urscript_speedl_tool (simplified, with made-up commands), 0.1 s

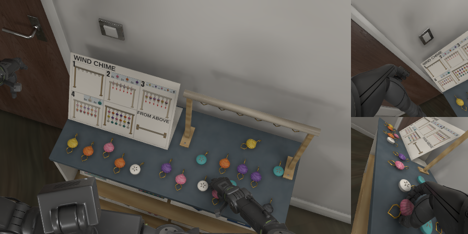R 156 1683 522, 0 100 0, -47 0 88, 35, tips 12 15 105, 20 62 106, 5 62 105, -8 34 55, -18 33 50. L -468 1218 726, 0 100 0, -15 0 -99, 81, tips 13 10 103, 18 -89 104, 3 -90 105, -11 -90 102, -24 -88 86. Base. Camera 2455, 0 90 44, 100 0 0

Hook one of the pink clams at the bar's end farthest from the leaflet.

right: speedl(in_tool([0.001, -0.005, -0.009, 0.00, 0.00, 0.00]), a=5)
right: rq_move(197)
right: set_thumb([0.000, 0.029, -0.007])
right: set_index([0.000, -0.025, -0.004])
right: set_middle([0.006, -0.010, -0.006])
right: set_ring([0.000, 0.000, 0.000])
right: set_little([0.000, 0.000, 0.000])
left: speedl(in_tool([0.000, 0.000, 0.000, 0.00, 0.00, 0.00]), a=5)
left: rq_move(0)
left: set_thumb([0.000, 0.000, 0.000])
left: set_index([0.000, 0.000, 0.000])
left: set_middle([0.000, 0.000, 0.000])
left: set_ring([0.000, 0.000, 0.000])
left: set_little([0.000, 0.000, 0.000])
set_base([0.000, 0.000, 0.00])
